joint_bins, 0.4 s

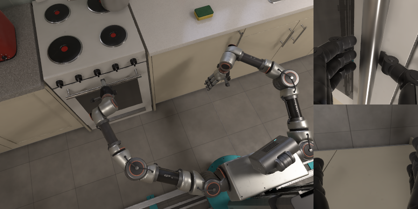R joints 106 15 -94 63 -76 98 139, 614 -58 634, 0 0 -100, 0 100 0, 126, tips 0 -75 145, 23 74 147, 0 74 147, -23 74 147. L joints 122 63 -118 54 -64 40 -18, 765 616 756, 86 0 -50, 50 0 86, 28, tips 0 24 145, 23 -22 146, 0 -22 146, -23 -22 146. Torso joints 197. Base. Camera 50 502 1913, 39 -10 -91, -32 -95 -3

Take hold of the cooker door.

128 128 128 128 128 128 128 255 128 128 128 128 128 128 128 128 128 128 128 128 119 129 144 127 119 132 130 29 128 124 128 128 132 128 128 132 128 128 132 128 128 128 128 128
